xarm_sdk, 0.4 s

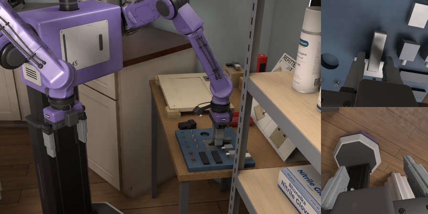R 341 -250 981, 0 0 -100, -1 -100 0, 94. L 491 289 821, 0 0 -100, 77 -64 0, 32. Base. Camera 1145 -757 1548, -60 67 -44, 74 67 1
right.set_servo_cartesian([340.5, -250.2, 980.7, -179.9, 0.1, -0.4])
right.set_gripper_position(850)
left.set_servo_cartesian([491.4, 288.8, 821.2, -180.0, 0.2, 50.3])
left.set_gripper_position(291)
base.move(0.0, 0.0, 0.0)

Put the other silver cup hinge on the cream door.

right.set_servo_cartesian([340.5, -250.2, 980.6, -179.9, 0.1, -0.4])
left.set_servo_cartesian([491.4, 288.7, 820.4, -179.9, 0.1, 50.2])
left.set_gripper_position(0)
base.move(-0.2, 0.0, 0.0)
